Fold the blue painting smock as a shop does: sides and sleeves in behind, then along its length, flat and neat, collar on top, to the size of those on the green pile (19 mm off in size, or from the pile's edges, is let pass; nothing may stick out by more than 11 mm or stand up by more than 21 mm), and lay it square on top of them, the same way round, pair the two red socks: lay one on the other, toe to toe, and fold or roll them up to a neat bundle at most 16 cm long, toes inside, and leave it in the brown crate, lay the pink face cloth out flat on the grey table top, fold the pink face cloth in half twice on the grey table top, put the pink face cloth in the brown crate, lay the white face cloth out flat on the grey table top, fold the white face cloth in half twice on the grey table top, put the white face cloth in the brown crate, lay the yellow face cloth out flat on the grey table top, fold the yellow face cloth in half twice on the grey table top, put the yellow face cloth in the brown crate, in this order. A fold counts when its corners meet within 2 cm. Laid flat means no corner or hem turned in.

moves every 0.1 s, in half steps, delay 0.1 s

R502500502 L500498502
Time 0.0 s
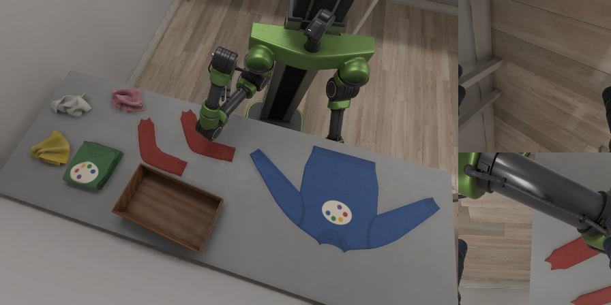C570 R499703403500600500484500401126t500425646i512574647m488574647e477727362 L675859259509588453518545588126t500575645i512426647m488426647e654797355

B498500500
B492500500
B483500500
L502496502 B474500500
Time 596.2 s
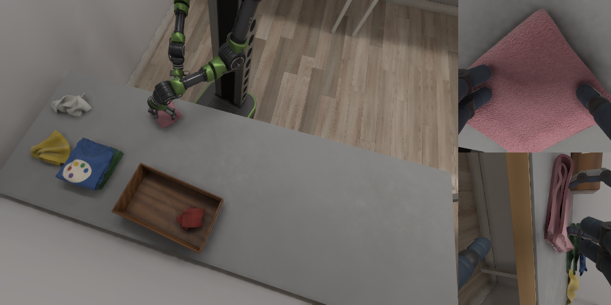C570 R422763433486531406496405469084t500449646i512550647m488550646e439686554 L412757393500600500400500510080t500549646i512452647m488451647e503694436

L502502500
Lm500501500
hold
L502500502
L504500511i500500499
L508500522t500501500
L511502530
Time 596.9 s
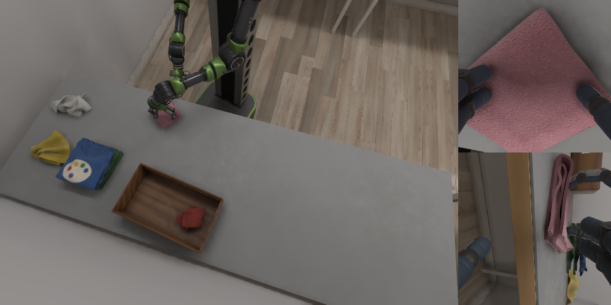C570 R422763433486531406496405469084t500449646i512550647m488550646e439686554 L412757394500600500400500510080t500549646i512452647m488452647e504695436

L513500533
L513500533
L513500533
L513502533
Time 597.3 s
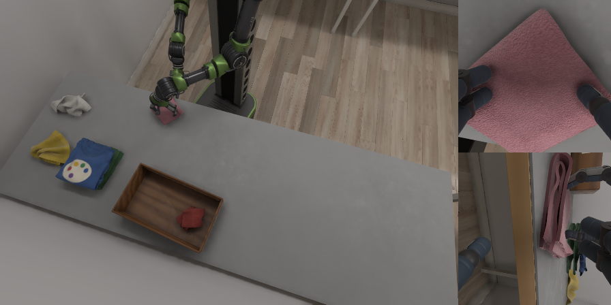C570 R422763433486531406496405469084t500449646i512550647m488550646e439686554 L414757400500600499400500510080t500550646i512452646m488452647e507696440

L513502533
L511500532i500499501
L511500532
L513502533
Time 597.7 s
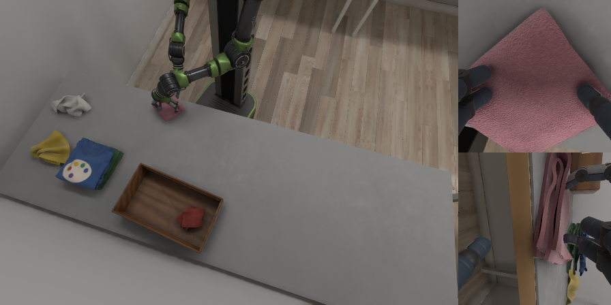C570 R422763433486531406496405469084t500449646i512550647m488550646e439686554 L416757406500600500400500510081t500550646i512452647m488452647e511697442

L511500530t500499499
L511500530
L511500530
hold
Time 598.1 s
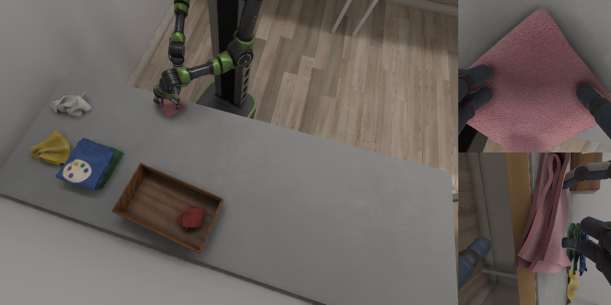C570 R422763433486531406496405469084t500449646i512550647m488550646e439686554 L417757410500600499400500510080t500549645i512452647m488452647e513697444

L504502511
Lt500500501
hold
hold
R499500494 Li500501499m500500499
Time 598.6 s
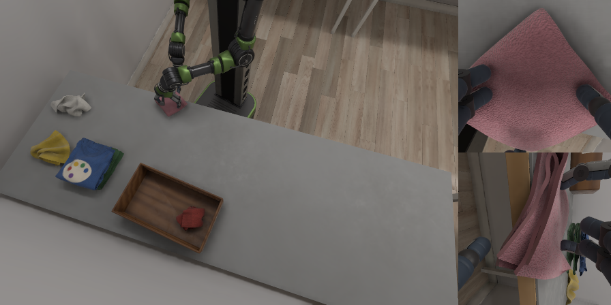C570 R422763433486531406496405469084t500449646i512550647m488550646e439686554 L418757412500600500400500510080t500549645i512452647m488452647e515697445

R498500487 L502500500t500501500
R497498481
R497498481
R498498487
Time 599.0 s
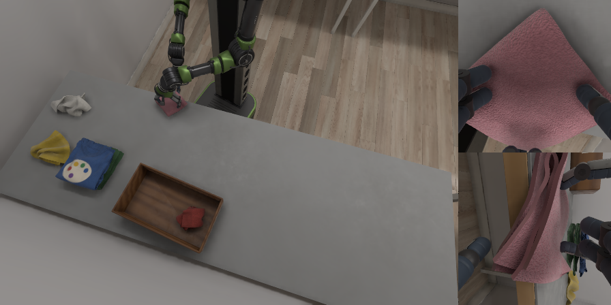C570 R421763431486531406496405470084t500449646i512550647m488550646e439687553 L418757412500600500400500510080t500549645i512452646m488452646e515697445

Li500500501m500500501
hold
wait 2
Rt500504500i500497500m500495500
Rt500505500i500496500
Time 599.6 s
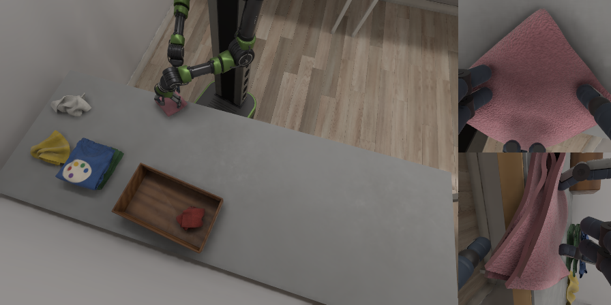C570 R421763430486531406496405469084t500449646i512550647m488550646e439687552 L418757412500600500400500510080t500549645i512452647m488452646e515697445

Ri500496500m500495500
Rt500505500i500496500m500495500 Lm500500501
Rt500505500i500496500m500495500
Rt500505500i500496500m500495500
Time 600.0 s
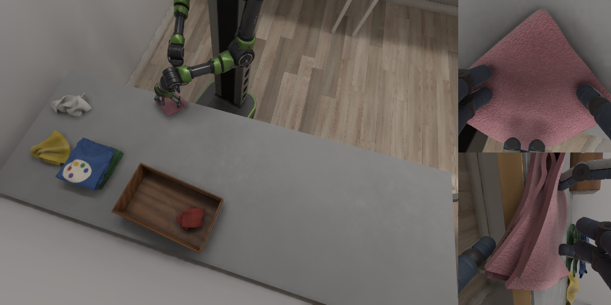C570 R421763430486531406496405470071t500455646i512545647m488543646e439687552 L418757412500600500400500510080t500549645i512452647m488452647e515697445

Rt500505500i500495500m500495500
Rt500505500i500495500m500495500
Rt500505500i500495500m500495500
Rt500505500i500495500m500495500
